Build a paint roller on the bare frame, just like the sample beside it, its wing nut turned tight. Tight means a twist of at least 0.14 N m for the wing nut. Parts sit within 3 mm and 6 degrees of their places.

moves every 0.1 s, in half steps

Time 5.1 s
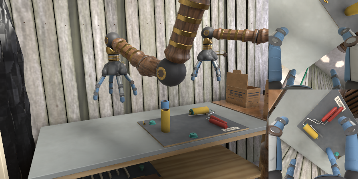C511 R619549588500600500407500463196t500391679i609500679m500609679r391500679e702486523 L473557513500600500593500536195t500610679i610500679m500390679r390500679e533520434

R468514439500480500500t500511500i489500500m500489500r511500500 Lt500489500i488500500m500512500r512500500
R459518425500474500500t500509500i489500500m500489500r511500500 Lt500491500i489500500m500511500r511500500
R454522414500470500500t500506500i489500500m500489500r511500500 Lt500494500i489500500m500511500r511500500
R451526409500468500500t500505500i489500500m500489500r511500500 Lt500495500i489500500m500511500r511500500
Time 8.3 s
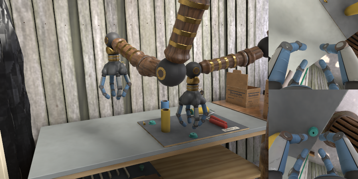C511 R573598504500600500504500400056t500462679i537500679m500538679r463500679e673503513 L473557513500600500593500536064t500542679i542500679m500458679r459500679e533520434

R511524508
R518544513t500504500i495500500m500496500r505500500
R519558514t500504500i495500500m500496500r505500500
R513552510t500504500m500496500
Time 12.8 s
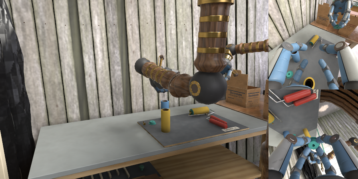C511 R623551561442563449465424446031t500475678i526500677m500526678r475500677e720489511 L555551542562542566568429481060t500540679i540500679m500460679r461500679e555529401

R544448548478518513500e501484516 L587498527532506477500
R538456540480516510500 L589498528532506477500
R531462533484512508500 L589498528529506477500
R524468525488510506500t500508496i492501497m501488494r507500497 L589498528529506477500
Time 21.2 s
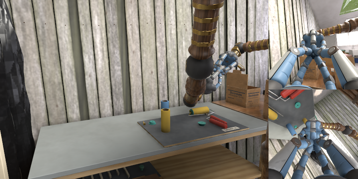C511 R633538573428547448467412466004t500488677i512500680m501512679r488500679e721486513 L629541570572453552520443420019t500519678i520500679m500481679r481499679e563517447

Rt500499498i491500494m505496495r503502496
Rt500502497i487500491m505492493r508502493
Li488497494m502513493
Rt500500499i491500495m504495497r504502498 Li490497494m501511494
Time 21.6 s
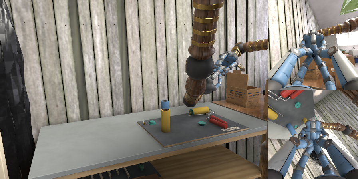C511 R633538573428547448467412466004t500488675i510499678m501511676r490500676e721486513 L629541570572453552520443420013t500517677i516500677m500485677r482499678e563517447

Rt500497501i497500498m504501500r498502501 Lt500498499i497498498m500503499r505503497
Rt500497502
Ri497499498m503501500
hold
Li496499498
hold
Lt500497498m499503498r506502497
Li496500498
hold
Lm498503499
hold
hold
hold
Lm498502499
hold
Rr499502501 Li497500499r507502497
Rm502500500
Ri497498499
Lr507502496
Ri498498498 Li497501498m498502499
Rr500502500
Li495500498m500504498r505500498
Ri498498499r500503500 Lt500499500r504499498
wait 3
Lt500498502i503500501m500501502r497500502
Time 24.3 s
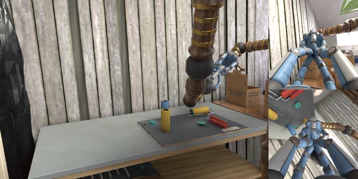C511 R633538573428547448467412466008t500486676i510499677m502513677r490501676e721486513 L628541570572453552520443420012t500517677i516500678m500485677r483500677e563517447

R498498496i499498499m502500499 L498496496t500506502i507500501m500492502r494500502
R507492500500502500500t500492501i508498501m502509501r492503502 L490502490t500514501i514499501m500484502r487500501
R515484506500504497500t500479502i523499502m501524502r477502503 L477512483502500501500t500522500i517499500m500476500r482500500
R519482501496512492500t500473501i532500501m499531502r468500502 L466526475503504510500t500519500i517500500m500480500r482500500
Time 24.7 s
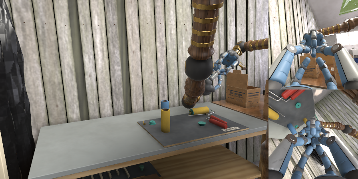C511 R636536575428548450464412468036t500471678i523498679m503527678r477504679e722485513 L625543568572454551521444420046t500534679i530500678m500468678r469500678e562518446

R513484492492522487500t500479501i527501501 L461532471506510519500t500511500
R509486484490526483500m499513500r485498500 L468528479508514526500t500503500i507500501m500495501
R506488482489528482500t500497500i506501500m499504500e536504465 L480524487510516530500r498500500
R506490482490528483500t500501500i501501500m499500500r499498500e533502465 L486522492511518533500
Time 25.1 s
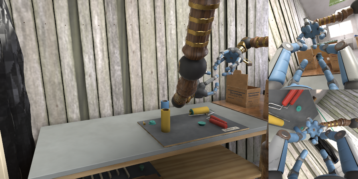C511 R638534572425554461448416483070t500456678i544499679m502545679r457502679e730487505 L620551564585466540522454414061t500540679i539500679m500460679r460500679e556517447

R506488485490528483500t500501500m499499500e531502465 L486522492509518532500
R505488484489528484500i499501500m499498500e528502469 L485520494509516532500
R504490481487528483500 L486520492511516533500
R506488482489528482500t500501500 L486518492512516531500
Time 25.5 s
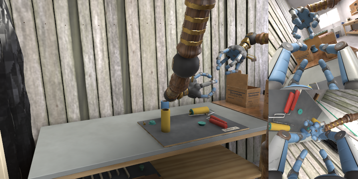C511 R639533570426560471437423501067t500457678i543500679m501544679r457501679e737487496 L618556563594483529522464409060t500540679i540500679m500460679r460500679e550515451

R506488482490526483500i499500500 L487520490509516532500
R506488482490528483500m500499500r501499500 L486520492509518532500
R506488482489528482500m499499500 L488518493511518533500
R505488484489528482500 L489520492511516533500
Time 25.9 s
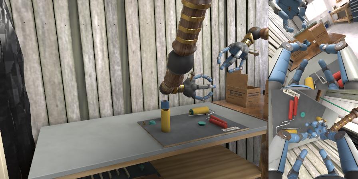C511 R641530567431570483428435524065t500458678i542500679m500543678r458500679e743487489 L615562560599508515516478404060t500540679i540500679m500460679r460500679e546512455

R503488482490526483500e520484490 L489520492511516533500
R505488484490526483500e520482493 L486520492509516532500
R503488482490528483500e515484496 L487520490509516532500
R503488482489528482500e514484498 L489520492512516531500
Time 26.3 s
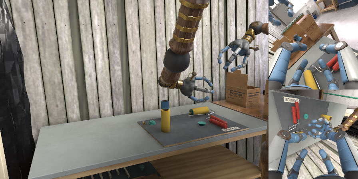C511 R642529564437577491427445542065t500458678i542500679m500542678r458500679e748483486 L613568559596527506510487401060t500540679i540500679m500460679r460500679e543511457

R505488484487526483500e512484504 L489518492512516531500
R503492485491524486500e508486506 L490520490509516532500
R502492487492520487500 L490522490509516532500
R501490488493516490500 L490520490509516532500
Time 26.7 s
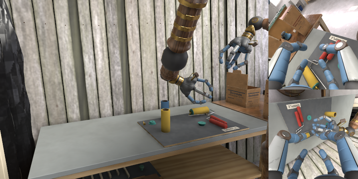C511 R644527562446584496432459560065t500458678i542500679m500542678r458500679e750480486 L610574557586552497498497400060t500540679i540500679m500460679r460500679e541509459

R500494490496514492500 L490520490509516532500
R499496494499508494500 L489520492511516533500
L489520492512516531500
L492522491510516530500
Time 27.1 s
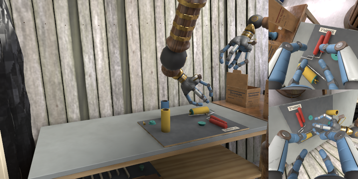C511 R644527561448586498434462564065t500458678i542500679m500542678r458500679e751479487 L607579556572569493487503401060t500540679i540500679m500460679r460500679e540508460

R498498496 L493522490509516532500
L491520488511516533500e498490513
L490522490511516533500e496492512
L490522490510516530500e503492512
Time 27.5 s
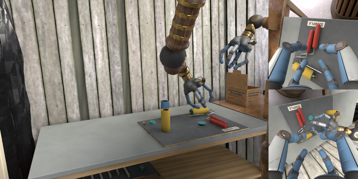C511 R644527561448586498434462564065t500458678i542500679m500542678r458500679e751479487 L604586554550586491473506404060t500540679i540500679m500460679r460500679e540507461

L491522488510516530500
L491522488511516533500
L491524488511516533500
L493522490510514530500
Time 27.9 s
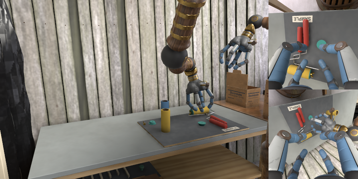C511 R644527561448586498434462564065t500458678i542500679m500542678r458500679e751479487 L602592552527596493460505409060t500540679i540500679m500460679r460500679e541507462

L493522490510514530500
L491522488509516532500
L491522488509514529500
L493516492509510522500
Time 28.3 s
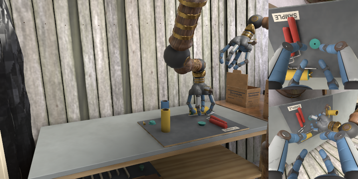C511 R644527561448586498434462564065t500458678i542500679m500542678r458500679e751479487 L599597551505600498450501414060t500540679i540500679m500460679r460500679e544507463

L496508495507508515500
L498502496
hold
hold
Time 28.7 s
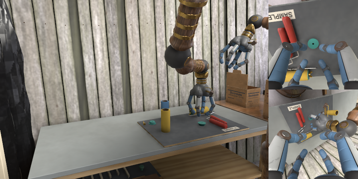C511 R644527561448586498434462564065t500458678i542500679m500542678r458500679e751479487 L599598551500600500447500415060t500540679i540500679m500460679r460500679e545507463

L500508490i499500500m500501500
L502520484t500497499i495500498m500506498r505500499
L504536478t500499500i499500500m500501500r501500500
L506546475
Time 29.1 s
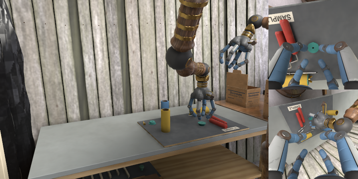C511 R644527561448586498434462564065t500458678i542500679m500542678r458500679e751479487 L600603548500600500447500415055t500538678i537500678m500463678r463500678e546508461

L504546481
L500536493
L497526498
L497518498
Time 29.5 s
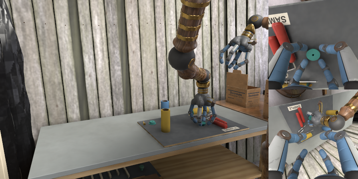C511 R644527561448586498434462564065t500458678i542500679m500542678r458500679e751479487 L600612546500600500447500415058t500539679i538500679m500462679r462500679e548509461

hold
hold
Lt500498500i497500500m500503500r502500500
L500498497t500495500i495500500m500505500r504500500
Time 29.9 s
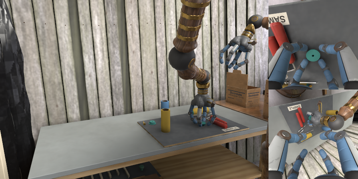C511 R644527561448586498434462564065t500458678i542500679m500542678r458500679e751479487 L600613546500600500447500415056t500538679i537500679m500463679r462500679e549509461

Li495500500m500505500
Lt500495500i495500500m500506500r504500500
Lt500495500i495500500m500506500r504500500
Lt500495500i495500500m500506500r504500500
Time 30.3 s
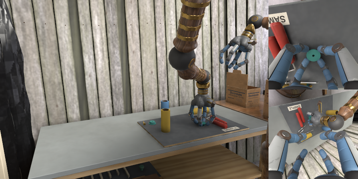C511 R644527561448586498434462564065t500458678i542500679m500542678r458500679e751479487 L600613546500600500447500415044t500532679i532500679m500468679r467500679e549509461

Lt500498500i495500500m500503500r504500500
Li498500499m500503498r501500499
Lt500496498i494500497m500508497r505500498
Lt500492497i490500495m500512495r510500496
Lt500491496i488500495m500513494r512500495
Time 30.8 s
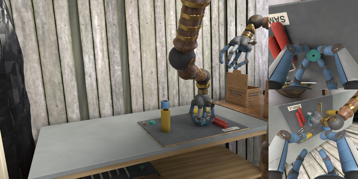C511 R644527561448586498434462564065t500458678i542500679m500542678r458500679e751479487 L600613546500600500447500415041t500531679i529500679m500470679r468500679e549509461

Li489500495
hold
hold
R492510497498506496500 L498482499
R485524497493512492500 L497460498500502500500
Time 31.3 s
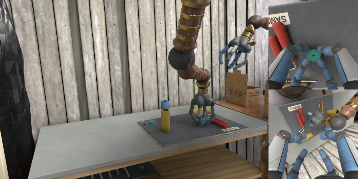C511 R643528561449586498434463566065t500458678i542500679m500542678r458500679e750479487 L600611546500600500447500415040t500530679i529500679m500471679r469500678e548509460

R476538495491518488500 L494432495500508500500e473498500
R472548494492524484500 L489410494500516500500
R468556493491528481500 L486398495499520502500
R468560493490530480500 L483396493499522502500
